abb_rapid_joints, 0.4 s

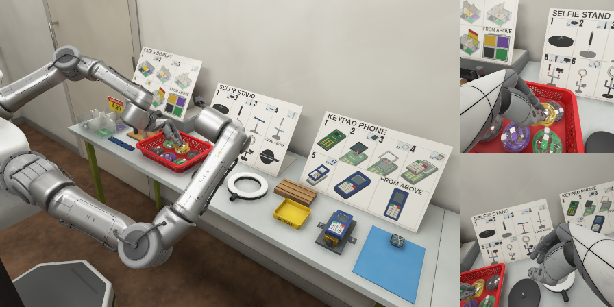R joints 11 81 34 86 -84 81 -140, 532 -532 239, 31 64 -71, 90 -44 0, 16, tips 16 35 134, 26 67 135, 7 67 135, -11 43 71. L joints 122 12 -94 78 -108 67 -35, 603 -264 88, 30 -51 -80, -86 -50 0, 0, tips 17 -40 135, 20 -56 136, 7 -47 69, -11 -45 62. Torso joints 536. Base. Camera -169 -1055 705, 70 48 -52, 59 -80 5
T_ROB_R: MoveAbsJ [11.2,81.1,33.6,86.1,-84.1,80.6,-140.0], vmax, fine, tool0;
T_ROB_R: g_MoveTo 15.8;
T_ROB_R: Set_thumb [15.9,34.7,134.3];
T_ROB_R: Set_index [25.9,66.6,135.3];
T_ROB_R: Set_middle [7.1,66.7,135.4];
T_ROB_R: Set_ring [-10.5,43.0,71.0];
T_ROB_L: MoveAbsJ [122.2,11.6,-94.3,78.2,-108.4,66.9,-35.3], vmax, fine, tool0;
T_ROB_L: g_MoveTo 0.0;
T_ROB_L: Set_thumb [16.7,-40.0,135.3];
T_ROB_L: Set_index [19.7,-55.7,135.9];
T_ROB_L: Set_middle [6.8,-47.2,69.2];
T_ROB_L: Set_ring [-10.6,-44.6,61.7];
Set_torso [536.2];
Set_base [0.0,0.0,0.0];

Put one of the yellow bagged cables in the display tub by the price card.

T_ROB_R: g_MoveTo 15.6;
T_ROB_R: Set_thumb [15.9,34.6,134.3];
T_ROB_R: Set_index [26.0,65.9,135.3];
T_ROB_L: MoveAbsJ [122.5,12.8,-94.2,79.9,-108.2,67.2,-35.1], vmax, fine, tool0;
T_ROB_L: Set_thumb [19.7,-61.0,127.3];
T_ROB_L: Set_index [21.2,-36.3,127.9];
T_ROB_L: Set_middle [6.8,-48.3,67.2];
T_ROB_L: Set_ring [-11.6,-47.1,60.1];
Set_base [0.0,0.1,0.0];
